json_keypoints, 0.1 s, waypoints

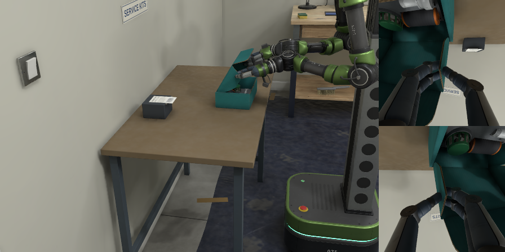R 485 -111 966, 91 21 -35, -24 97 -4, 0, tips 0 -7 144, 12 8 147, -12 6 145. L 491 121 966, 90 -25 -35, 28 96 4, 0, tips 0 8 144, 12 -8 146, -12 -6 146. Base. Camera 270 1984 1596, 22 -88 -43, -97 -22 -4
{"right": {"points": [375.7, -136.3, 1008.2, 487.6, -120.8, 966.6, 482.8, -101.4, 965.8], "thumb": [0.0, -6.9, 144.0], "index": [11.5, 8.3, 147.0], "middle": [-11.5, 6.2, 145.2]}, "left": {"points": [383.0, 151.1, 1007.2, 494.3, 130.4, 965.9, 488.7, 111.3, 965.2], "thumb": [0.0, 7.5, 144.2], "index": [11.5, -7.7, 146.4], "middle": [-11.5, -5.5, 145.6]}, "base": [0.0, 0.0, 0.000]}

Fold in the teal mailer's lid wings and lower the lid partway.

{"right": {"points": [346.7, -138.1, 933.3, 465.8, -120.8, 927.3, 461.1, -101.2, 924.7], "thumb": [0.0, 12.1, 133.5], "index": [11.5, -10.8, 137.3], "middle": [-11.5, -4.1, 140.0]}, "left": {"points": [353.8, 152.8, 933.9, 472.2, 131.0, 929.2, 466.8, 111.7, 926.8], "thumb": [0.0, -11.3, 134.3], "index": [11.5, 11.2, 136.4], "middle": [-11.5, 6.8, 139.4]}, "base": [-0.5, -0.4, -0.001]}
